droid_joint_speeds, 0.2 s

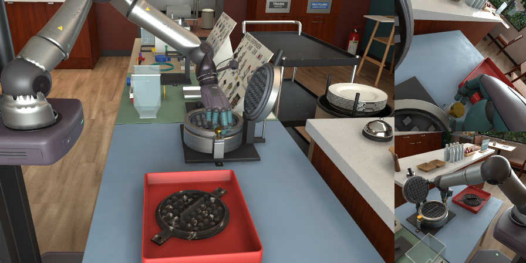R joints -60 53 -49 91 1 49 90, 558 127 110, 0 1 -100, 40 -92 -1, 32, tips 14 23 124, 24 71 126, 6 70 125, -10 41 57, -22 41 52. Torso joints 637. Base. Camera 468 -865 581, 2 90 -44, 100 -1 2

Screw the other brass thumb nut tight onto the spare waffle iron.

[0.29, -0.61, 0.42, 0.73, -0.57, -1.57, -1.43, 0.66, 0.000, 0.000, 0.000, 0.000, 0.000, 0.000, 0.000, 0.000, 0.000, 0.000, 0.002, 0.011, 0.004, -0.004, 0.021, 0.000, 0.000, 0.000, 0.00]
